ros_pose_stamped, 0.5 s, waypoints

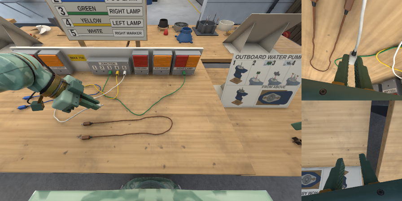R 323 -468 126, 14 2 -99, -20 98 -1, 30. L 423 216 88, 13 -47 -87, 96 28 0, 13. Base. Head 0 53. Camera 192 0 427, 60 0 -80, 0 -100 0
right_pose: {position: {x: 0.3228, y: -0.4679, z: 0.1259}, orientation: {x: -0.101, y: 0.992, z: 0.005, w: 0.072}}
right_gripper: {position: 0.0297}
left_pose: {position: {x: 0.4234, y: 0.2159, z: 0.0878}, orientation: {x: 0.582, y: 0.773, z: -0.153, w: 0.202}}
left_gripper: {position: 0.0127}
base: {forward: 0.0000, left: 0.0000, turn_left: 0.000}
head: {pan: -0.001, tilt: 0.931}

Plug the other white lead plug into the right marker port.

right_pose: {position: {x: 0.3227, y: -0.4683, z: 0.1257}, orientation: {x: -0.101, y: 0.992, z: 0.005, w: 0.072}}
left_pose: {position: {x: 0.5545, y: 0.0704, z: 0.0985}, orientation: {x: 0.352, y: 0.899, z: -0.090, w: 0.244}}
left_gripper: {position: 0.0000}
